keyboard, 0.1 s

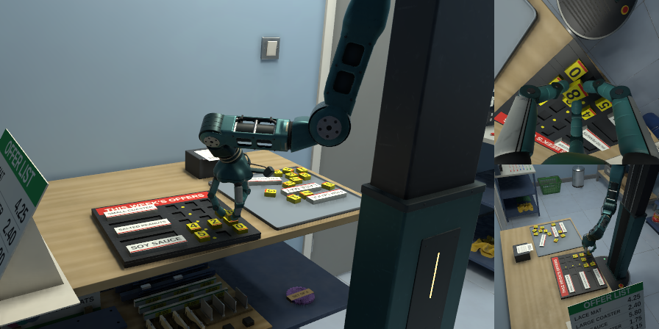R -14 526 1169, 1 100 1, -64 1 -77, 28, tips 0 -23 152, 18 10 151, -20 12 152. Base. Camera 1377, 2 32 95, 100 -5 0

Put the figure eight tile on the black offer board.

> a5 f4 s8 q2 x15 middle -1 0 0
